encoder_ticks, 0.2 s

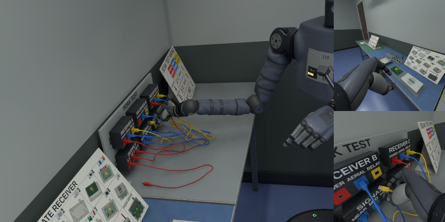R joints 12 18 18 86 -37 -59 113, 558 -601 114, 71 -32 -62, -31 -94 14, 10, tips 15 29 124, 15 65 125, 7 44 74, -10 40 66, -21 39 60. L joints 31 25 14 128 39 -98 47, 533 277 384, 41 -52 -75, -89 -40 -21, 11, tips 15 -28 124, 15 -65 126, 6 -43 74, -10 -40 66, -22 -39 59. Torso joints 758. Base. Camera 1181 953 953, -37 -82 -43, -87 47 -15
2184,2256,2253,3028,1630,1381,3336,10,15,29,124,15,65,125,7,44,74,-10,40,66,-21,39,60,2398,2329,2203,3509,2487,930,2585,11,15,-28,124,15,-65,126,6,-43,74,-10,-40,66,-22,-39,59,758,0,0,2048

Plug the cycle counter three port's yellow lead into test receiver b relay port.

2184,2256,2254,3028,1631,1380,3336,6,15,32,124,15,61,125,7,44,74,-10,40,66,-21,40,60,2398,2329,2203,3509,2487,930,2585,11,15,-28,124,15,-64,126,6,-43,74,-10,-40,66,-22,-39,59,758,0,0,2048
